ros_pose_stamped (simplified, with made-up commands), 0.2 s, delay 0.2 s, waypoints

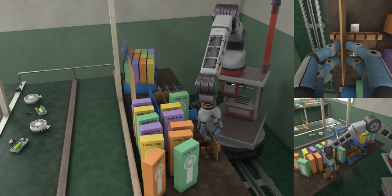R 960 104 77, -8 9 -99, 64 -76 -12, 6, tips 18 -11 147, 18 11 147, -18 12 147, -18 -13 147. Base. Camera 1988 414 834, -75 -46 -47, -50 86 -4
pose: {position: {x: 0.9597, y: 0.1043, z: 0.0774}, orientation: {x: -0.938, y: -0.340, z: 0.020, w: 0.057}}
gripper: {position: 0.0061}
thumb: {thumb_x: 0.0184, thumb_y: -0.0106, thumb_z: 0.1468}
index: {index_x: 0.0184, index_y: 0.0115, index_z: 0.1467}
middle: {middle_x: -0.0184, middle_y: 0.0121, middle_z: 0.1471}
ring: {ring_x: -0.0184, ring_y: -0.0125, ring_z: 0.1470}
base: {forward: 0.0000, left: 0.0000, turn_left: 0.000}

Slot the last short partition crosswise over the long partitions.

gripper: {position: 0.0000}
thumb: {thumb_x: 0.0184, thumb_y: -0.0056, thumb_z: 0.1468}
index: {index_x: 0.0184, index_y: 0.0065, index_z: 0.1467}
middle: {middle_x: -0.0184, middle_y: 0.0061, middle_z: 0.1471}
ring: {ring_x: -0.0184, ring_y: -0.0065, ring_z: 0.1470}
base: {forward: 0.0002, left: 0.0002, turn_left: 0.000}
